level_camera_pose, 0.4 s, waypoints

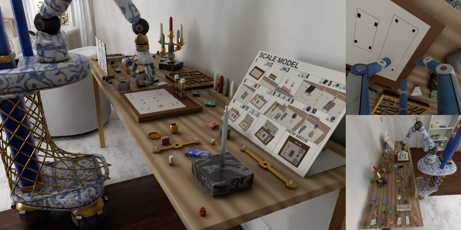R -129 392 1286, 5 100 4, -34 -2 94, 63, tips 0 -40 146, 34 20 146, -34 20 146. Base. Camera 1231, 0 40 92, 100 0 0
R468598572505600504466498594063t500500500i500500500m500500500 B500500500

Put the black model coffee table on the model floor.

R459598612512599507473497596063
